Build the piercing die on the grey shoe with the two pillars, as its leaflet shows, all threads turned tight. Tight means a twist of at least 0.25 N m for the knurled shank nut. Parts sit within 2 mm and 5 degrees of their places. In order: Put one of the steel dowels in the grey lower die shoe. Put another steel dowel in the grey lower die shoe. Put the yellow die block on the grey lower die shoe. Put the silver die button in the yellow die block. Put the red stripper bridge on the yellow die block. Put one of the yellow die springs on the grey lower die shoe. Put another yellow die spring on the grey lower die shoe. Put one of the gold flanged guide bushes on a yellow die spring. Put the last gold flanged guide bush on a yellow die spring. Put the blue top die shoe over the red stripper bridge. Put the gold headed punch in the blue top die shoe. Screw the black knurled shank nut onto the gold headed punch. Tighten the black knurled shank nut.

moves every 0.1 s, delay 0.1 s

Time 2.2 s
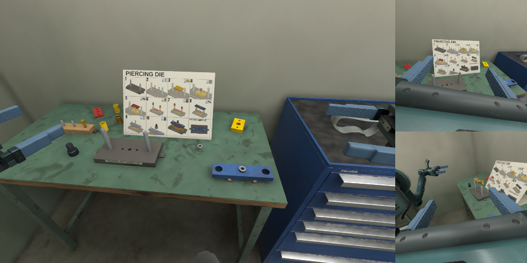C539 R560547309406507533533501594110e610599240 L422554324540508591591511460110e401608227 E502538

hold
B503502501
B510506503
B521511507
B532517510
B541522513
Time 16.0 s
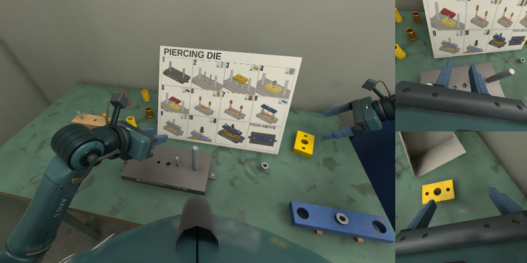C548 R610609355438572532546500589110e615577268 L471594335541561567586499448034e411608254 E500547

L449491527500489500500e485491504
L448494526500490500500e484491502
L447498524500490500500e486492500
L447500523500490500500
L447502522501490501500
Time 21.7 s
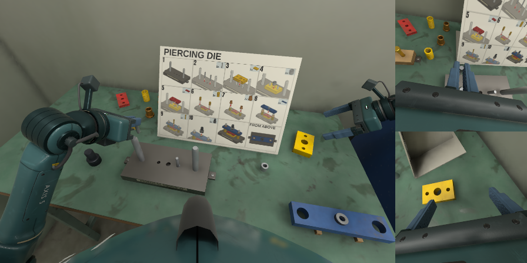C548 R610610355438572532546500589110e615577268 L464589336533561573591500459009e412609253 E500547

L522530478500509499500
L513535485500508500500
L506533492500506500500
L503526496500504500500
L501514499500502500500
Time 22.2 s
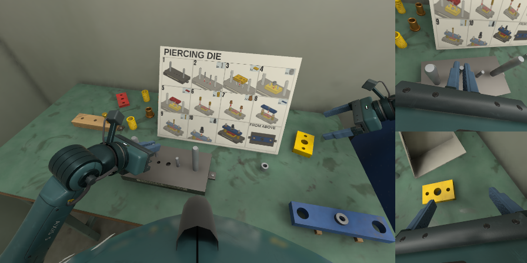C548 R610610355438572532546500589110e615577268 L473605327543560567585499447009e409610238 E500547

hold
L499500500
L499500500
hold
L500502500
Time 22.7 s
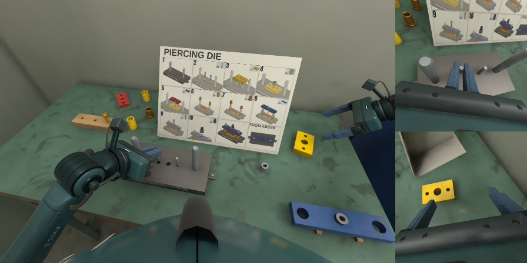C548 R610610355438572532546500589110e615577268 L473607327544560567584499446009e409610238 E500547

L500504500499500501500
L500506500
L500505500
L500505499e503502494
L500505499
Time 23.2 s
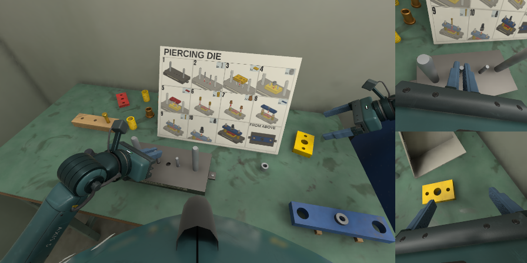C548 R610610355438572532546500589110e615577268 L473609327543561566584500446009e409610236 E500547

L500505500
L500505500
L500505500
L500505500
hold
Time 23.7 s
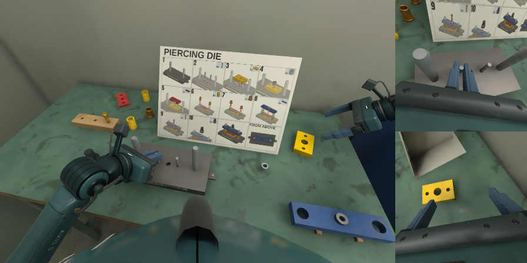C548 R610610355438572532546500589110e615577268 L473612327543561566584500446009e410610235 E500547

hold
L500500500500500500515
R499501499 L500498500
R491501493501501502500e500511489 L502488501500502500500
R481501485502501504500 L503476502500505500500
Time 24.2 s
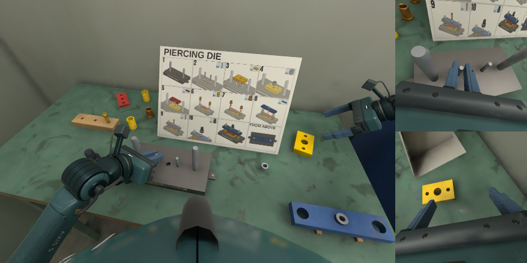C548 R610610355438572532546500589110e615579266 L473612327543561566584500446022e409610236 E500547

R473502478503501506500 L505468505500507501500
R470501476504501507500 L505463509499509501500
R474504480503501506500 L498467514499509501500
R480508487502501505500 L486474518499509501500
R484515497 L472480520499510501500
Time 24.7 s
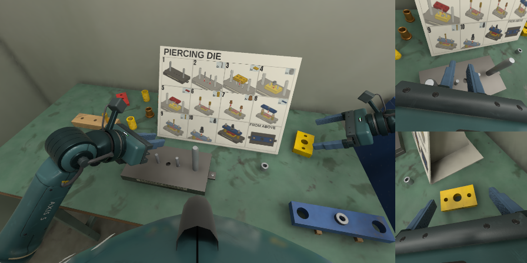C548 R597611345433564537549500587110e616587251 L473595331551562559576500435024e405605254 E500547

R486521504 L461483521499511500500
R489522505 L455486521500510500500e476479507
R493519503 L452487520500510500500e479481506
R497511501 L452488517500510500500e482481507
L452489516499510501500e484481508
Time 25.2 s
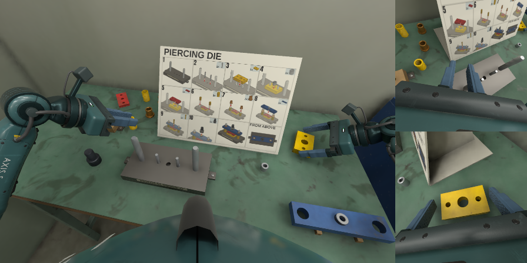C548 R591621346432563538549500587110e612591252 L452587342561563548562500421024e393594260 E500547

L453490515500509501500
L458491513500508501500
L467493509500506501500
L477495506499504500500
L488498503500502500500
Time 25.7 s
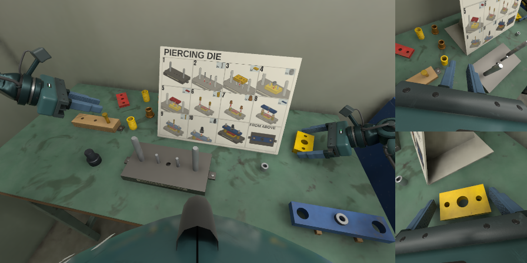C548 R591621346432563538549500587110e612591252 L431583349567564538550500413024e388586264 E500547

L496500501500501500500
hold
hold
hold
hold
Re503497500
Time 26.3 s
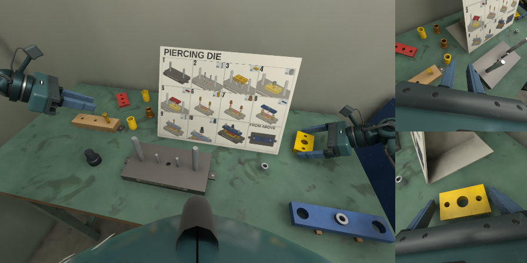C548 R591621346432563538549500587110e612591252 L429583350567564537549500413024e387585265 E500547

Re511489498
Re518481497
Re519477498
R500501500e517476499
Re515477500
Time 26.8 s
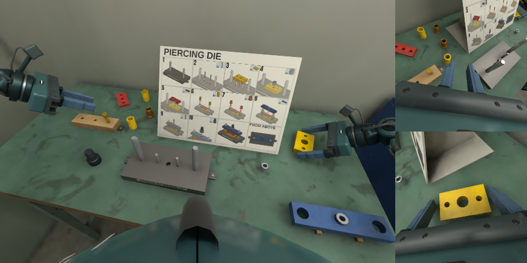C548 R591621346432563538549500587110e620582251 L429583350567564537549500413024e387585265 E500547

R501501499500500501500e514478501
Re512478502
Re510479503
R500500499e508480504
Re507481504
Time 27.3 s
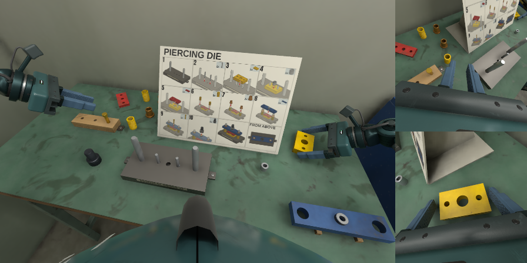C548 R591621346432562538549500587110e625573251 L429582350567564537549500413024e387585265 E500547

Re506482504
Re505484505
R501500500e504486504
hold
hold
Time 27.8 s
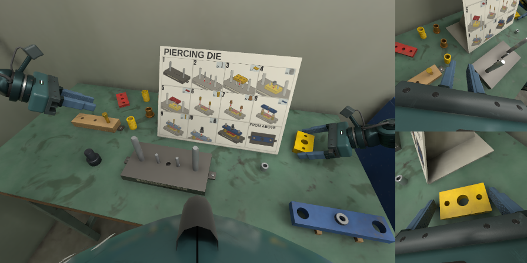C548 R591621346432562538549500587110e628563254 L429582350567564537549500413024e387585265 E500547

hold
R499500500500500500460
R498498499500500500460
R498489499500502499460
R497476499499506499460
R491463496500510500460
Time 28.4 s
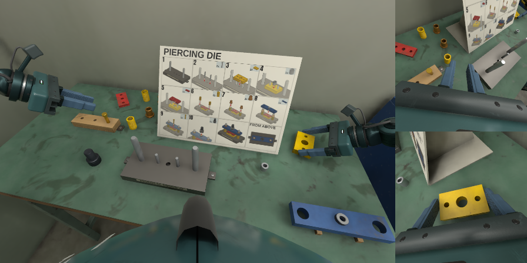C548 R591619346433563539551500586092e629562253 L429582349567564537549500413024e387585264 E500547

R485452494501513501490
R478451489501514500490
R471455488501514500490
R463460487500514501500 L500500500
R459465486500513502500
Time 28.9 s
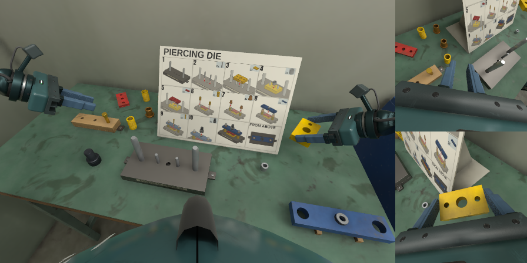C548 R578596341447564555572499570092e634547241 L429582350567564537549500413024e387585265 E500547

R456469486500512502500
R456473486500511501500
R453476487500511501500
R453479489500511501500
R451481490500511501500
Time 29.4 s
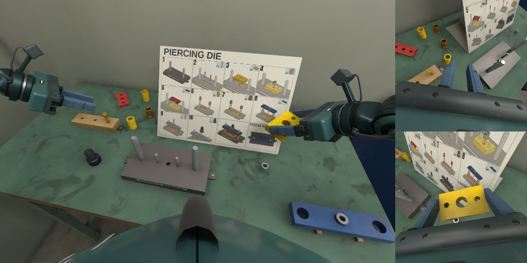C548 R555583334459564565585500553092e633550248 L429582350567564537549500413024e387585265 E500547

R451482490500511501500e477530551
R451484491501511501500e468530558
R450487492501511500500e456529565
R449490492500511500500e443526567
R449492492500511501500e435520561
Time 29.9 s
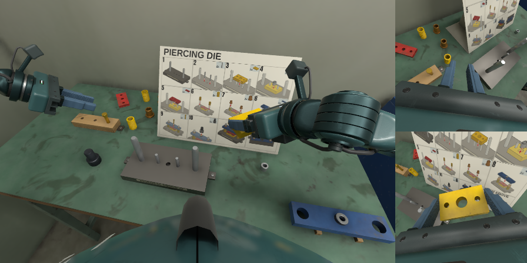C548 R531577331472563572593500536092e620563272 L429583350567564537549500413024e387585265 E500547

R448494492500511501500e430508556
R448497492500511500500e431491550
R447501493500511500500e431476544
R449505493500512500500e433470535
R451511493500512500500e433470525
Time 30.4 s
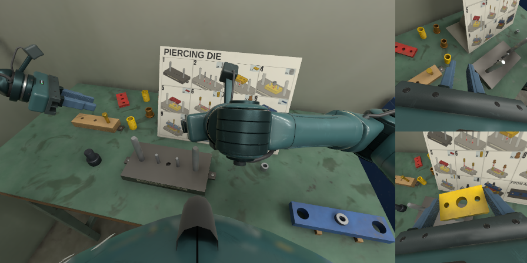C548 R501577327490564576599500513092e577560304 L429583350567564537549500413024e387585265 E500547

R452516493500513500500e434474516
R456524494500514500500e436477508
R462530495500514500500e442483501
R473536496500513501500e453487497
R483539496500512501500e462490495
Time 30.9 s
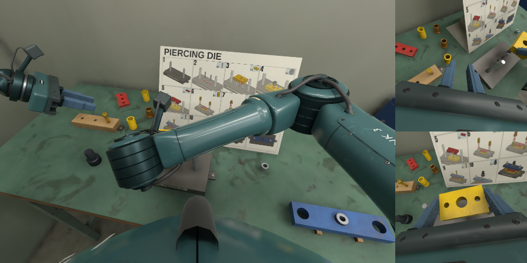C548 R480591325509563577599500488092e546550308 L429583350567564537549500413024e388585265 E500547

R492534497500509500500e473493495
R497524498499506500500e482495496
R500512499e492498498
R500503499500501500500e496498499
R500499499
